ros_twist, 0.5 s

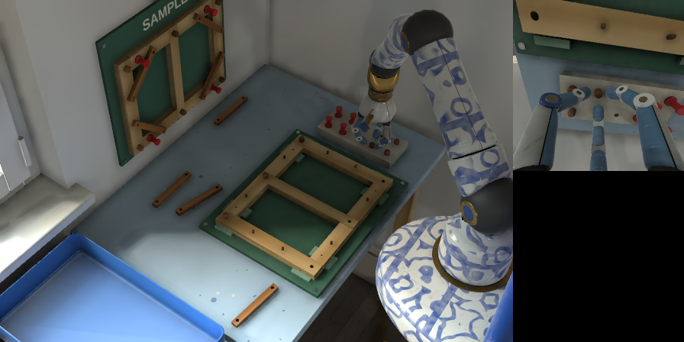R 451 -308 40, 0 0 -100, 92 -38 0, 27, tips 0 -21 147, 19 11 147, -19 11 147. Base. Camera -116 966 1352, 41 -55 -72, -80 -59 0

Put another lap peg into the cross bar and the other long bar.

twist: {linear: {x: 0.001, y: -0.001, z: -0.022}, angular: {x: 0.00, y: 0.00, z: 0.00}}
gripper: {position: 0.014}
thumb: {thumb_x: 0.000, thumb_y: 0.015, thumb_z: 0.000}
index: {index_x: -0.009, index_y: -0.007, index_z: 0.001}
middle: {middle_x: 0.014, middle_y: -0.008, middle_z: 0.000}
cmd_vel: {linear: {x: 0.000, y: 0.000}, angular: {z: 0.000}}
